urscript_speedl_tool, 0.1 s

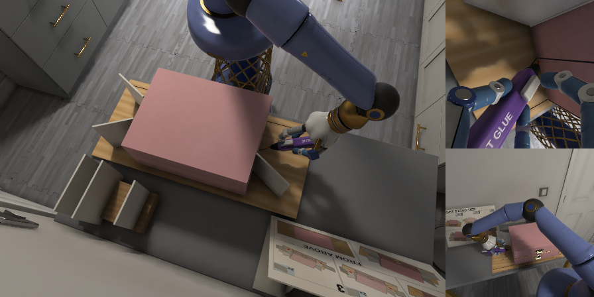R 166 710 290, -47 88 2, -40 -24 89, 36, tips 0 -19 148, 30 18 147, -18 15 145. Base. Camera 807, -4 93 36, 100 4 0

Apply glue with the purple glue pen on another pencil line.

speedl(in_tool([0.023, 0.034, 0.043, 0.00, 0.00, 0.00]), a=5)
rq_move(217)
set_thumb([0.000, 0.000, 0.000])
set_index([0.000, 0.000, 0.000])
set_middle([0.000, 0.000, 0.000])
set_base([0.000, 0.000, 0.00])
